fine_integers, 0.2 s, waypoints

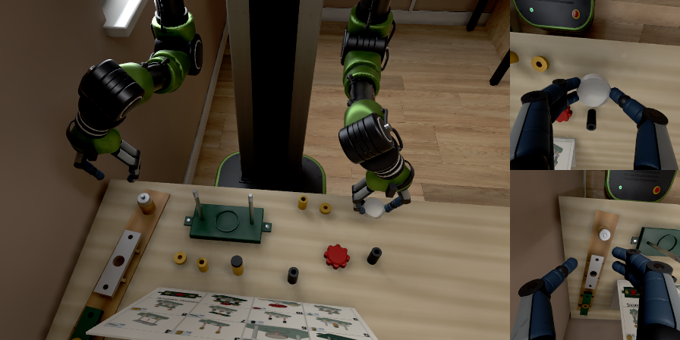R 400 -301 926, -1 0 -100, -16 99 0, 50, tips 0 -34 145, 12 33 147, -12 33 147. L 366 268 821, 0 0 -100, 1 100 0, 40, tips 0 29 145, 12 -28 147, -12 -29 147. Base. Camera 817 53 1542, -59 -8 -80, -10 99 -2
40028,-30068,92633,2471,-31263,45,4990,0,-3436,14547,1152,3264,14657,-1151,3264,14657,36637,26767,82127,228,31404,31,4038,0,2875,14499,1152,-2848,14652,-1152,-2898,14669,0,0,0

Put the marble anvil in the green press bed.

39902,-30115,96082,5455,-30876,50,5042,0,-3457,14527,1151,3212,14651,-1151,3212,14651,39713,23434,85977,1862,31188,-36,2555,0,1300,14083,1151,-1546,14371,-1151,-1503,14267,-1,2,0
